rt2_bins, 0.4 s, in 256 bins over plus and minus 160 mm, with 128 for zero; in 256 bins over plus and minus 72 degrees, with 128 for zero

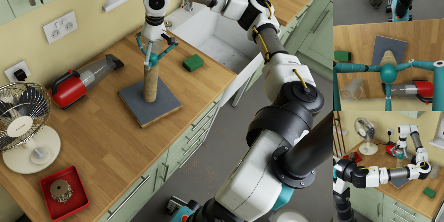R 517 -233 242, 0 0 -100, 59 81 0, 35, tips 0 -24 166, 20 12 166, -21 12 166. Camera 82 339 995, 28 -48 -83, -78 -61 9

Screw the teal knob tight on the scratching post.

0 128 129 128 128 127 199 198 128 119 131 138 132 133 120 133 131
